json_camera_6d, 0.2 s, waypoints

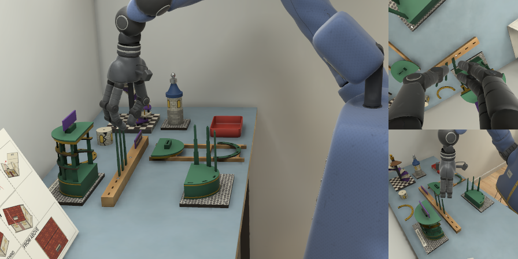R -183 -25 1710, -9 93 35, -73 17 -66, 18, tips 0 -21 177, 15 19 178, -15 19 178. Base. Camera 1543, -4 -94 -34
{"arm": {"position": [-0.183, -0.025, 1.710], "rotation": [0.673, 0.312, -0.670, -0.734, 0.174, -0.656], "gripper": 0.018, "thumb": [0.000, -0.021, 0.177], "index": [0.015, 0.019, 0.178], "middle": [-0.015, 0.019, 0.178]}, "base": [0.000, 0.000, 0.000]}

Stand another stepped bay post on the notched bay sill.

{"arm": {"position": [-0.203, -0.001, 1.723], "rotation": [0.653, 0.333, -0.680, -0.750, 0.164, -0.640], "gripper": 0.018, "thumb": [0.000, -0.021, 0.177], "index": [0.015, 0.019, 0.178], "middle": [-0.015, 0.019, 0.178]}, "base": [0.000, 0.000, 0.000]}
